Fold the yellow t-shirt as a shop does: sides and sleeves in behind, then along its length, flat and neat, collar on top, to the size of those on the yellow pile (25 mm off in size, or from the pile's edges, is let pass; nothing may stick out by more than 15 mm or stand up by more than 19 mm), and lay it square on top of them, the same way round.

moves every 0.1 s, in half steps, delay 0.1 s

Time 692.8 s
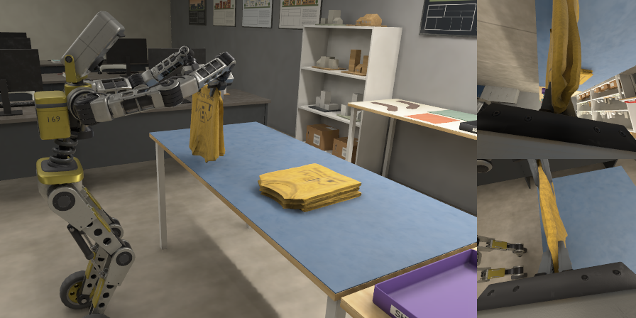C519 R473576691472573562587492548008e439563611 L458577718538573443587492549009e376576746

R494468497498500504500 L496468498498500504500
R492470497498500504500 L492470497498500504500
R490470495498500504500 L490470495498500504500
R488472495 L488472495498500504500
R488474495498500502500 L487474495
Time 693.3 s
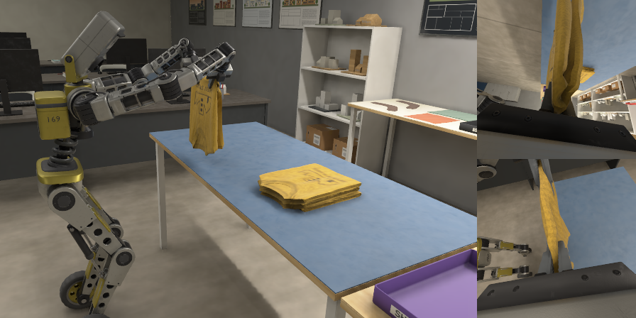C519 R471568691469573561587496549008e437558615 L456568717536573442587496549009e377569743

R487476495498500504500 L487476495498500502500
R487478495 L487476495498500504500
R487480493 L487478495
R489480493500500502500 L489480493
R488482495 L488482495498500502500
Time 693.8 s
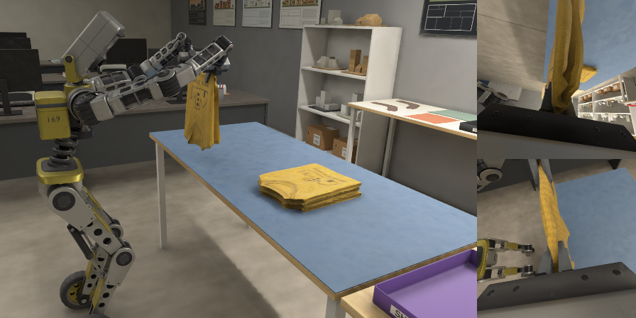C519 R468562689468573560587498549008e436555614 L453562716534573441587498549009e377565743

R488484497498500502500 L488484497
R490486495498500502500 L490486497500500502500
R492488495 L492488495500500502500
R494492497500500502500 L494494495
hold
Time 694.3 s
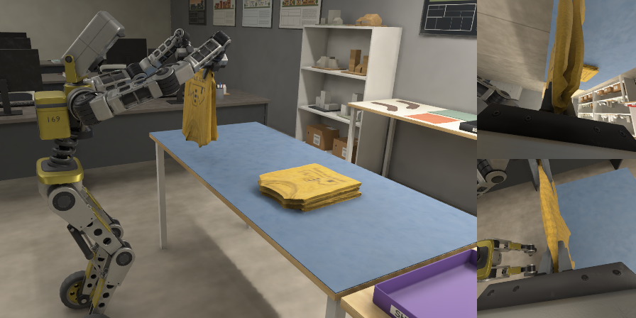C519 R465558688467573560587500549008e436553614 L450558715533573441587500549009e376563743

R500500500
hold
hold
hold
hold
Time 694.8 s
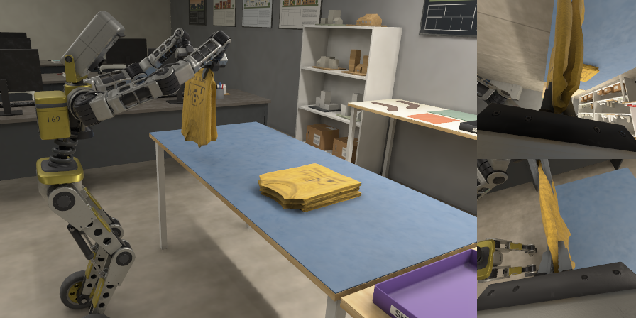C519 R465558688467573560587500549008e436553614 L450558715533573440587500549009e376563743

hold
L500498500
hold
hold
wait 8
R492500497 L492500497
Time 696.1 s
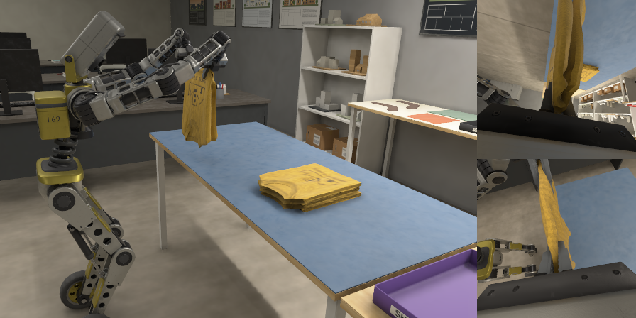C519 R465558688467573560587500549008e436553614 L450558715533573440587500549009e376563743

R485500494 L484500496
R481500492e501500470 L481500494
R477498493 L477500493
R473498491 L473500491
R469500489 L469500491e485508525
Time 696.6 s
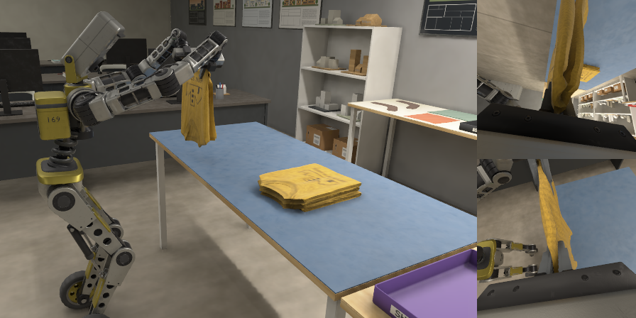C519 R461558687467573560587500549008e436553608 L446558713534573441587500549009e375566746

R467502488 L467500488e477504530
R465500488 L463500488498502502500e475504529
R461500486 L461500488
R457498485500502502500 L459500488
R455500485 L455500485e479506524
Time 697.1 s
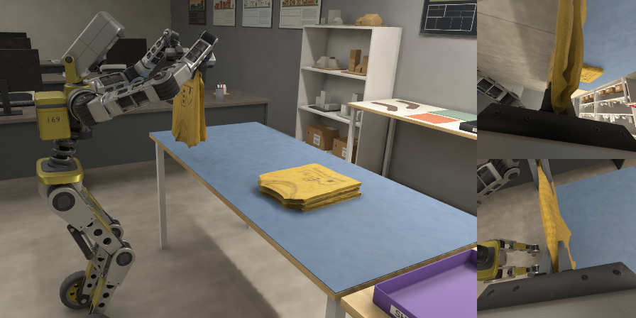C519 R452558683467573560588500548008e437555598 L437558710533573440587500548009e369569753

R453500485 L453500485e469500529
R453500485 L453500485500502502500
R452500483 L451500485
R452500483 L451500485e471502523
R450498483 L451500485e463494526
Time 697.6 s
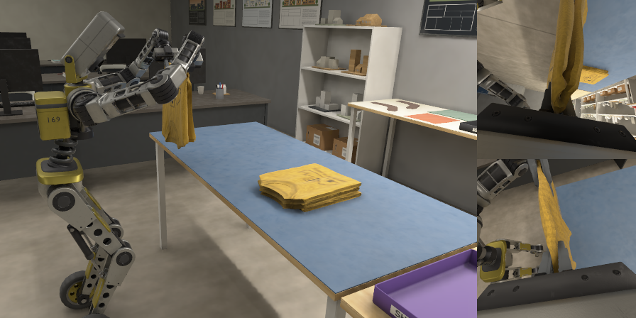C519 R439558679467573560588501547008e436556589 L424558706532573440588500548009e362571760

R449498485 L449500485
R450500483498502502500 L449500485500502502500
R452500483 L451500485
R452500483 L451500485
R451500485 L453500485
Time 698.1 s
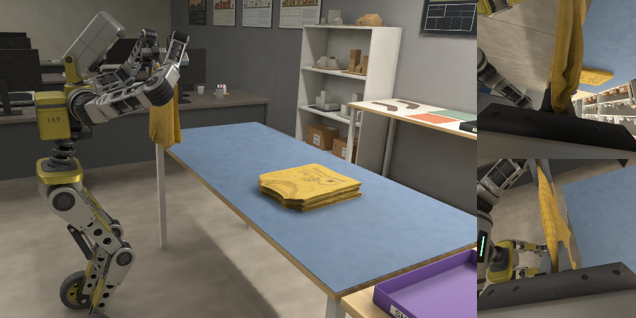C519 R425558675468573560589501546008e434556581 L411558702532573440588501547009e354570765

R453500485 L453500485498502502500
R457500485e490494479 L455500485e462484516
R457500485 L457500485e450468519
R459500486 L459500488e450470517
R463500488500500502500 L463500490e455472511
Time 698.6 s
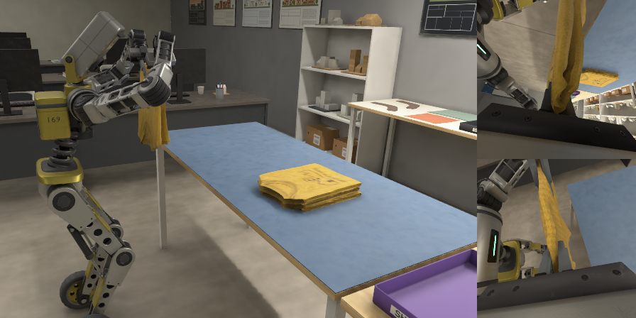C519 R413558671468573560589501546008e432555576 L398558697531573439588501547009e345567770

R467500488 L469500491500502502500e461474508
R469498489 L471498491e465478506
R473498491 L473500491e467484507
R475500493 L475500491e476488503
R479500494 L479500494e480490502
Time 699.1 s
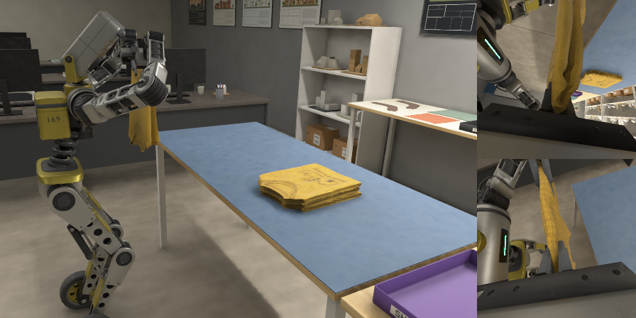C519 R404558668467573560589502546008e430555573 L390558695530573439589502546009e334561772

R485500494500502500500 L483500494e482490502
R490500497
hold
hold
hold
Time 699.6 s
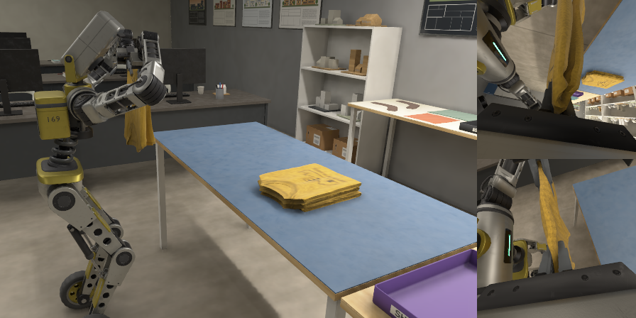C519 R400558666468573560589501546008e429554572 L386558693530573439589502546009e331559772

hold
L498498500
hold
hold
hold
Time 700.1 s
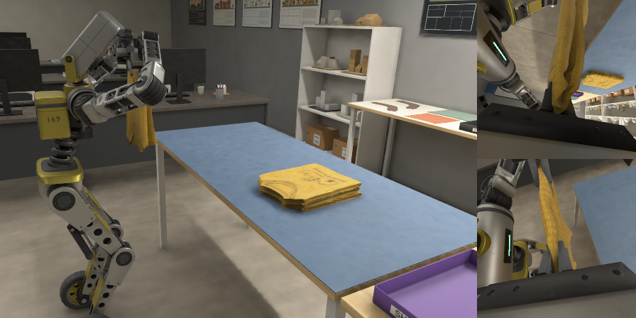C519 R400558667468573560589502546008e429554572 L386558693530573439589502546009e331559772

hold
hold
B501500500
B502500496
L500500500 B503500489
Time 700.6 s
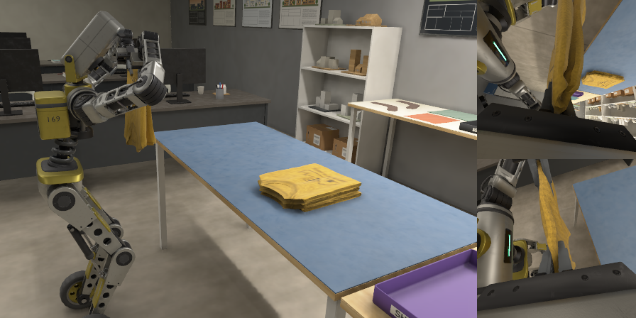C519 R400558667468573560589502546008e430554572 L386558693530573439589502546009e331559772

B504500482
R500500498 B506500474
B508500467
R502500498 B511500460
B512499453
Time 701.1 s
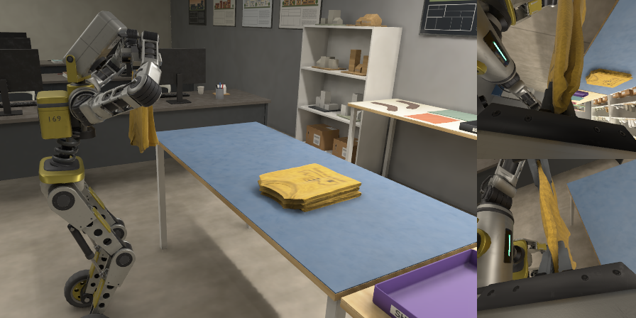C519 R404558662473573562592502539008e426554566 L392558690525573437592502539009e343559773

B513499447
L500500498500502500500 B515499441
B516499436
B517499432
B518499428
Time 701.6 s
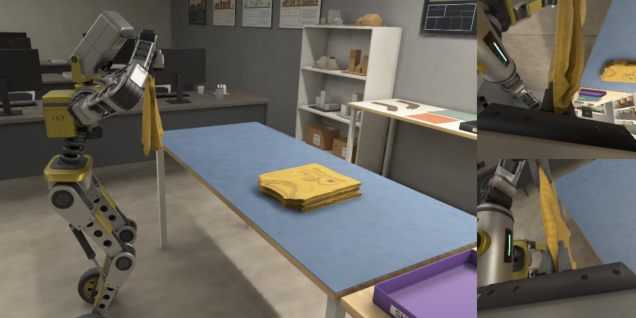C519 R413558649486573567598502519008e414554550 L407558679511573433598502518009e377559770

B519499424
R500500498 B520499421
L500498498 B521498419
B521498418
B521498417
